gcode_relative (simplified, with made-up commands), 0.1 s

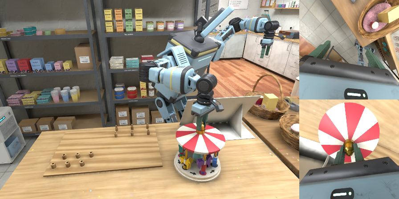R 462 -543 234, -1 0 -100, -8 -100 0, 27. L 422 418 379, 0 0 -100, 0 -100 0, 110. Base. Camera 808 -1224 727, -63 64 -44, 72 69 -2

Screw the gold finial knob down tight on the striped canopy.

T1 G91 G1 X0.0 Y0.0 Z0.0 A0.0 B0.0 C0.0 S45.6
